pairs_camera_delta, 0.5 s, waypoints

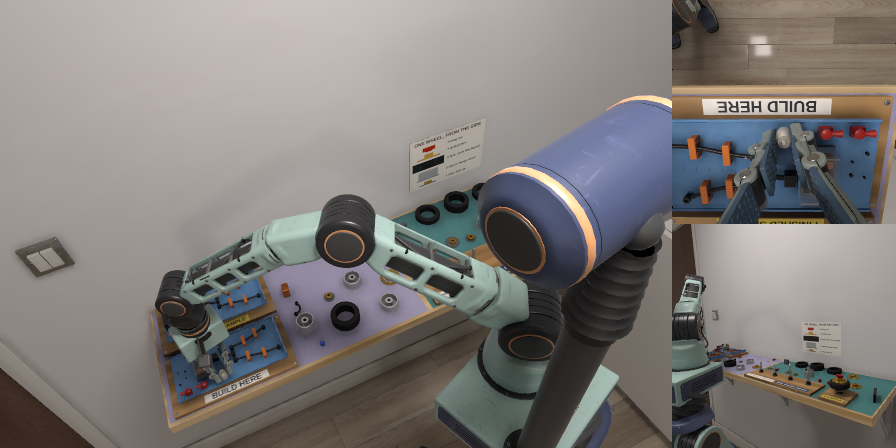R -258 328 1079, 12 71 69, -78 50 -37, 16. Base. Camera 1005, -11 -71 -70

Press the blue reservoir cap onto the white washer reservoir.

position x=+0 y=-1 z=-1 grip=+15 | base forward=+0 left=+0 turn_left=+0.0
